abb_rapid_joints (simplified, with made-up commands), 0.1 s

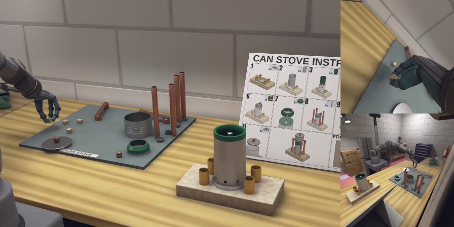R joints -40 53 -9 63 -29 43 66, 592 297 58, 0 0 -100, 98 -19 0, 9, tips 11 28 104, 18 48 106, 3 51 105. Torso joints 525. Base. Camera -420 -670 573, 83 43 -36, 44 -90 -5
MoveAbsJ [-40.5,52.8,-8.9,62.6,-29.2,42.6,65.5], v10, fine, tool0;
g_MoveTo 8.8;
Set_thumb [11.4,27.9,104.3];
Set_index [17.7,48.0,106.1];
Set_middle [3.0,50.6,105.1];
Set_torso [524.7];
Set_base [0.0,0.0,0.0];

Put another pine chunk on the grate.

MoveAbsJ [-40.3,51.9,-8.6,62.2,-28.8,43.9,64.5], v80, fine, tool0;
g_MoveTo 0.0;
Set_thumb [13.6,40.6,100.3];
Set_index [17.4,39.3,103.1];
Set_middle [3.3,47.9,103.7];
